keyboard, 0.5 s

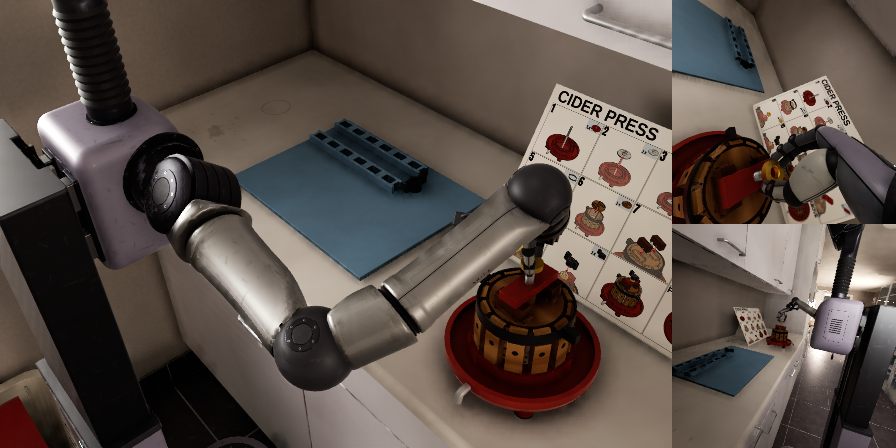R 218 662 731, 4 100 0, 36 -1 93, 22, tips 11 16 104, 20 50 105, 6 52 105, -9 36 47. Base. Camera 868, -4 63 78, 100 7 0

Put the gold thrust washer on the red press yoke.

> f14 w1 x15 thumb 1 0 0
